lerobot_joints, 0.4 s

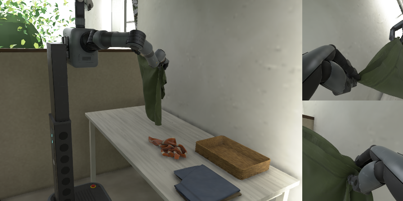R joints 66 82 -87 113 24 0 89, 609 -131 1295, 14 54 -83, 86 34 38, 0, tips 18 46 119, 25 61 125, 6 59 125, -13 53 121. L joints 38 90 -33 116 122 -27 -20, 597 210 1379, 27 -45 -85, -66 56 -50, 0, tips 12 -40 122, 24 -48 124, 6 -48 125, -13 -48 121. Torso joints 940. Base. Camera -393 -1690 1548, 50 83 -27, 86 -50 4
{"right_j1.pos": 65.5, "right_j2.pos": 82.3, "right_j3.pos": -86.6, "right_j4.pos": 112.7, "right_j5.pos": 23.8, "right_j6.pos": 0.2, "right_j7.pos": 89.1, "right_grip.pos": 0, "right_thumb_x.pos": 17.9, "right_thumb_y.pos": 46.5, "right_thumb_z.pos": 119.4, "right_index_x.pos": 24.8, "right_index_y.pos": 61.1, "right_index_z.pos": 124.9, "right_middle_x.pos": 5.6, "right_middle_y.pos": 59.4, "right_middle_z.pos": 125.2, "right_ring_x.pos": -13.1, "right_ring_y.pos": 52.6, "right_ring_z.pos": 121.1, "left_j1.pos": 37.8, "left_j2.pos": 90.4, "left_j3.pos": -32.8, "left_j4.pos": 115.8, "left_j5.pos": 121.6, "left_j6.pos": -26.6, "left_j7.pos": -20.4, "left_grip.pos": 0, "left_thumb_x.pos": 11.5, "left_thumb_y.pos": -39.9, "left_thumb_z.pos": 121.8, "left_index_x.pos": 23.6, "left_index_y.pos": -48.2, "left_index_z.pos": 124.2, "left_middle_x.pos": 5.6, "left_middle_y.pos": -47.6, "left_middle_z.pos": 124.6, "left_ring_x.pos": -12.6, "left_ring_y.pos": -47.6, "left_ring_z.pos": 121.3, "t1.pos": 939.7, "forward.pos": 0.0, "left.pos": 0.0, "turn_left.pos": 0.0}

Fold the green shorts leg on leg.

{"right_j1.pos": 61.1, "right_j2.pos": 85.1, "right_j3.pos": -78.7, "right_j4.pos": 115.9, "right_j5.pos": 20.8, "right_j6.pos": -4.9, "right_j7.pos": 88.9, "right_grip.pos": 0, "right_thumb_x.pos": 21.1, "right_thumb_y.pos": 70.0, "right_thumb_z.pos": 106.2, "right_index_x.pos": 22.8, "right_index_y.pos": 38.0, "right_index_z.pos": 114.7, "right_middle_x.pos": 5.6, "right_middle_y.pos": 45.9, "right_middle_z.pos": 118.9, "right_ring_x.pos": -13.2, "right_ring_y.pos": 52.5, "right_ring_z.pos": 121.1, "left_j1.pos": 44.0, "left_j2.pos": 91.1, "left_j3.pos": -46.3, "left_j4.pos": 119.5, "left_j5.pos": 98.0, "left_j6.pos": -17.2, "left_j7.pos": 3.3, "left_grip.pos": 0, "left_thumb_x.pos": 21.5, "left_thumb_y.pos": -73.0, "left_thumb_z.pos": 104.2, "left_index_x.pos": 21.6, "left_index_y.pos": -25.6, "left_index_z.pos": 112.3, "left_middle_x.pos": 5.6, "left_middle_y.pos": -36.9, "left_middle_z.pos": 118.2, "left_ring_x.pos": -12.2, "left_ring_y.pos": -48.3, "left_ring_z.pos": 121.3, "t1.pos": 939.7, "forward.pos": 0.0, "left.pos": 0.0, "turn_left.pos": 0.0}
